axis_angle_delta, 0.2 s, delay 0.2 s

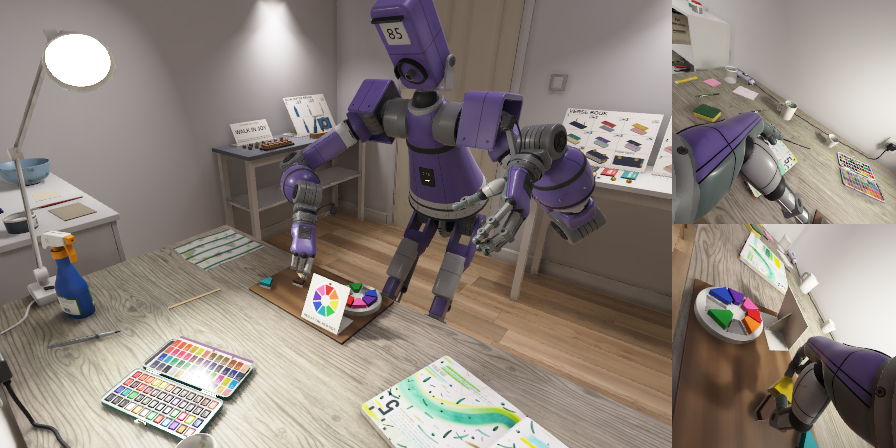R 528 -88 800, 16 -14 -98, 67 74 0, 15, tips 17 25 107, 18 66 108, 6 44 64, -10 41 57. L 483 324 1057, 47 -62 -62, -69 -70 18, 96, tips 15 12 123, 21 -106 124, 4 -106 125, -13 -107 122. Base. Camera 1134 571 1342, -69 -61 -40, -66 75 -1

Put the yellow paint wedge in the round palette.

right position: -2.9 2.7 0.0; rotation: -0.08 0.05 1.00 16.6; gripper: 0.1; thumb: 0.0 0.4 -0.2; index: 0.1 -0.7 -0.3; middle: 0.0 0.1 -0.2; ring: -0.1 0.2 -0.1
left position: 0.0 0.0 0.0
